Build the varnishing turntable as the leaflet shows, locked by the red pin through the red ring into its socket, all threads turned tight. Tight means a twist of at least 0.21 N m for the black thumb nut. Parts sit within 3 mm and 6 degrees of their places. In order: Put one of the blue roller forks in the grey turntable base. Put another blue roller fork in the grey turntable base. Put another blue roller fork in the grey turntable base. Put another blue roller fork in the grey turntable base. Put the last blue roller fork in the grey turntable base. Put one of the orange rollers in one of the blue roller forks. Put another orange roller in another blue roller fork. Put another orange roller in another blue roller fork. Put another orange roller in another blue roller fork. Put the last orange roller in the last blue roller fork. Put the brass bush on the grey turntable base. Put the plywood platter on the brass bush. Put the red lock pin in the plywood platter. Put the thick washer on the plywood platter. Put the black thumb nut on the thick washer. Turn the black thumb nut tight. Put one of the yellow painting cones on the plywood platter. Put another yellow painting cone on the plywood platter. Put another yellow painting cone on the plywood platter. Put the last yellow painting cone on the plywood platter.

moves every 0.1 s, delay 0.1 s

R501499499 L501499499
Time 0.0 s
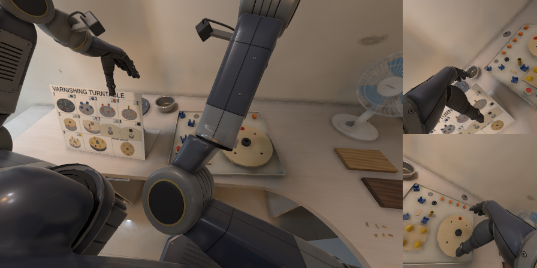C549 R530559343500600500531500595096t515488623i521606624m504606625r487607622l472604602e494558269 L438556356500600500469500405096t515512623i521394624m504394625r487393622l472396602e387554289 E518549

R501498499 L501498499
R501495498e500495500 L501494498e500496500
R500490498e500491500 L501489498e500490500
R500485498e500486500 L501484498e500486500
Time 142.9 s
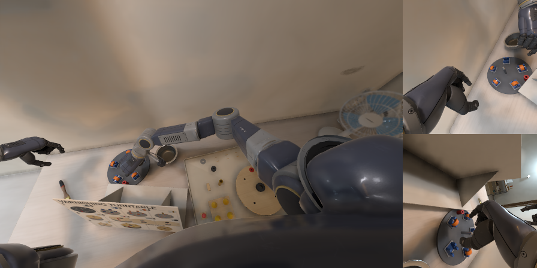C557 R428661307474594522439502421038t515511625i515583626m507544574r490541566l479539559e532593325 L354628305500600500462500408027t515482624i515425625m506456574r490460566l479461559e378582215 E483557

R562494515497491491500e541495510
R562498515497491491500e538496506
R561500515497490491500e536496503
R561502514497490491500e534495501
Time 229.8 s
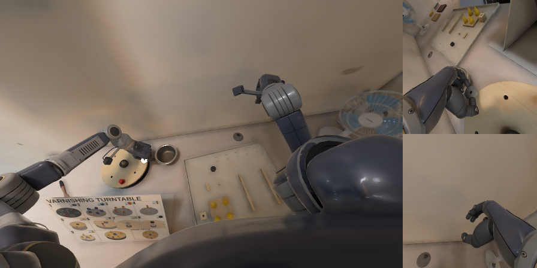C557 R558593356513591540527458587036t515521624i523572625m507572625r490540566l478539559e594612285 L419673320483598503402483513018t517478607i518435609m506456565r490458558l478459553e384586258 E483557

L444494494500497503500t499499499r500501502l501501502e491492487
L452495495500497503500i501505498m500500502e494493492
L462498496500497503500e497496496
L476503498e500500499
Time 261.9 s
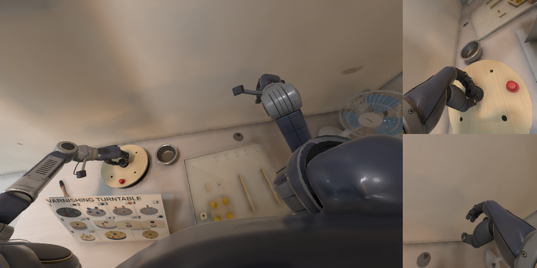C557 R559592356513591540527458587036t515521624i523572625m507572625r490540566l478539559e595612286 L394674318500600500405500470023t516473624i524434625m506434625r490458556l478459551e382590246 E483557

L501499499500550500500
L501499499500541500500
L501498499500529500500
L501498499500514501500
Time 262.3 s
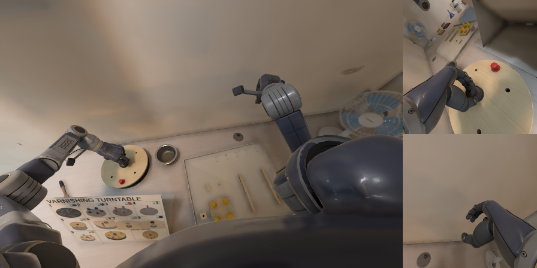C557 R559593356513591540527458587036t515521624i523572625m507572625r490540566l478539559e594612285 L394674317501600500405501530023t517473624i524434625m506435625r490458556l478459551e389588265 E483557

hold
hold
L500499499t499489497i499505499m500505499
Lt500499500i500501500m500501500
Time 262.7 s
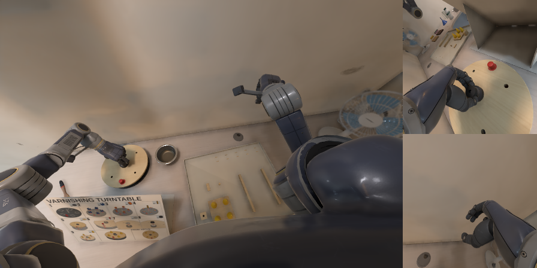C557 R559593356513591540527458587036t515521624i523572625m507572625r490540566l478539559e595612285 L394674318500600500406500533024t517473624i524434625m506434625r490458556l478459551e390588266 E483557

Lt500501500i500499500m500499500
Lt500502500i500498500m500498500
L500499499t500503500i500496500m500496500
Lt499506500i500493500m500493500r500501502l500501502
Li500495500r500501504l500501503
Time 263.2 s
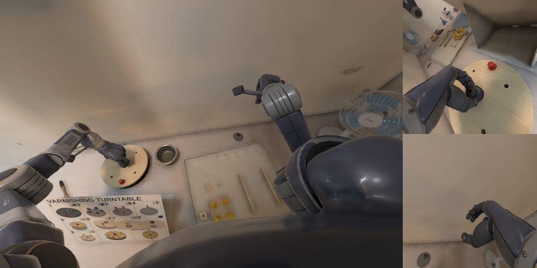C557 R559593356513591540527458587036t515521624i523572625m507572625r490540566l478539559e594612285 L394674318500600500406500533031t517477625i524430625m506430625r490458556l478459551e390588266 E483557

Lt499503500r500503504
Lt499501500r500501506l501501505
Li499500500
L505499500500499500500l500500504
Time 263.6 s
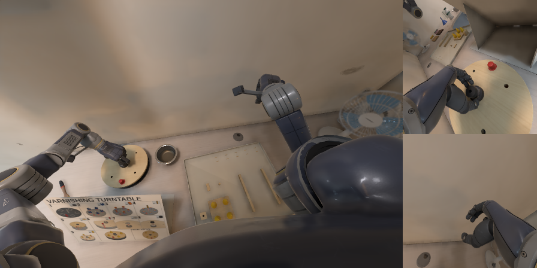C557 R558593356513591540527458587036t515521624i523572625m507572625r490540566l478539559e594612285 L394674318500600500406500533040t516481625i524426625m506426625r491460563l479461557e390588266 E483557

L514498503500496500500r500500502l500500502e498498498
L519497504500494500500e496497496
L519498503500493500500r499500502
L517499500500492499500t500495499l500500501
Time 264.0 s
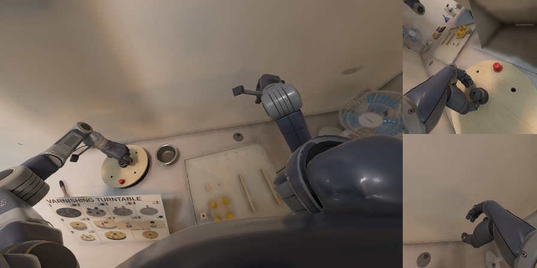C557 R559593356513591540527458587036t515521624i523572625m507572625r490540566l478539559e595612285 L399673319499600500404499527046t515486625i523426625m506426625r491460565l479461559e388587264 E483557

L517499496500493499500t501492499
L514499491500493500500t503490499
L509500486500492500500t506490500
L502500483500492500500t508492500
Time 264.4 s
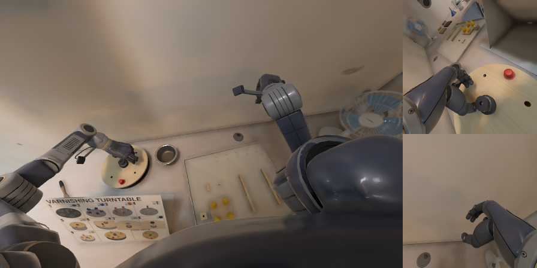C557 R559593356513591540527458587036t515521624i523572625m507572625r490540566l478539559e594612285 L405673318500600500401500517041t509481624i523426625m506426625r490460566l478461560e385588257 E483557

L494500484500492500500t509496500
L488501488500492499500t508502501
L485502495500492499500t504505501e497499493
L485501501500492500500t501507501
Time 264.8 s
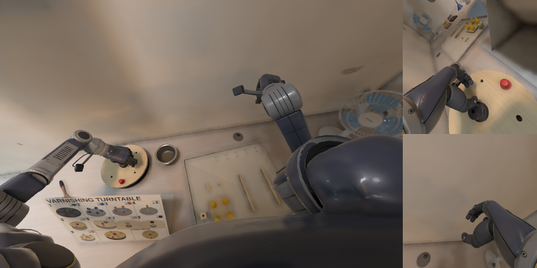C557 R558593356513591540527458587036t515521624i523572625m507572625r490540566l478539559e594612286 L403673314500600500400500506032t519473623i523426625m506426625r490460566l478461560e382588251 E483557

L485500506500493501500t498509501
L488500510500493500500t495510501
L493500514500493500500t493509501
L498500516501493500500t491506501
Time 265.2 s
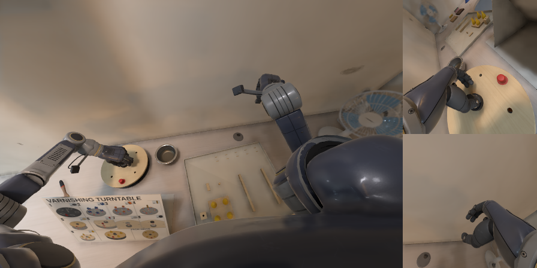C557 R558592356513591540527458587036t515521624i523572625m507572625r490540566l478539559e594612286 L397673317500600500400500493042t522483625i523426625m506426625r490460566l478461560e383589252 E483557

L504499516501493500500t490502500
L509499513500493500500t491497499
L513499508500493500500t495495499
L514500503501493500500t499494499
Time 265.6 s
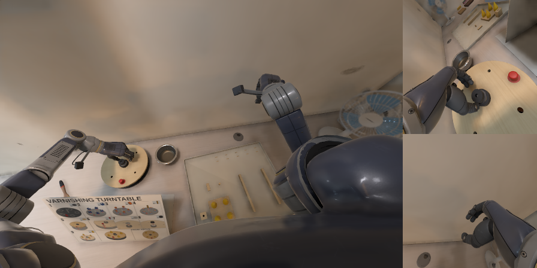C557 R559592356513591540527458587036t515521624i523572625m507572625r490540566l478539559e595612285 L399673322500600500401500484045t511486624i523426625m506426625r490460566l478461560e384590253 E483557

L514500498500493500500t502494500e497499491
L512499493500493500500
L509499488500493500500t507495500
L504500484500492500500t509497500
